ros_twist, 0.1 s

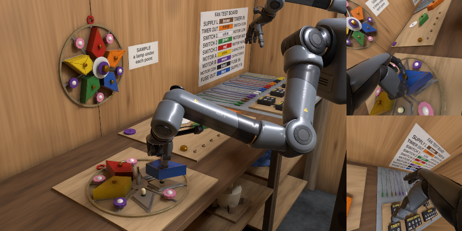R 605 54 343, 0 0 -100, 100 0 0, 96, tips 17 -13 122, 29 106 123, 6 107 125, -18 107 121. L 78 657 87, 4 0 -100, -100 0 -4, 2, tips 17 -32 107, 25 -56 109, 6 -45 63, -14 -43 57. Base. Camera -774 894 586, 89 -28 -36, -30 -95 0

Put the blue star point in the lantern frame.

right_twist: {linear: {x: 0.000, y: 0.000, z: 0.000}, angular: {x: 0.00, y: 0.00, z: 0.00}}
right_gripper: {position: 0.096}
right_thumb: {thumb_x: 0.000, thumb_y: 0.000, thumb_z: 0.000}
right_index: {index_x: 0.000, index_y: 0.000, index_z: 0.000}
right_middle: {middle_x: 0.000, middle_y: 0.000, middle_z: 0.000}
right_ring: {ring_x: 0.000, ring_y: 0.000, ring_z: 0.000}
left_twist: {linear: {x: 0.011, y: -0.002, z: -0.063}, angular: {x: 0.00, y: 0.00, z: 0.00}}
left_gripper: {position: 0.000}
left_thumb: {thumb_x: 0.000, thumb_y: 0.000, thumb_z: 0.000}
left_index: {index_x: 0.000, index_y: 0.000, index_z: 0.000}
left_middle: {middle_x: 0.000, middle_y: 0.000, middle_z: 0.000}
left_ring: {ring_x: 0.000, ring_y: 0.000, ring_z: 0.000}
cmd_vel: {linear: {x: 0.000, y: 0.000}, angular: {z: 0.00}}
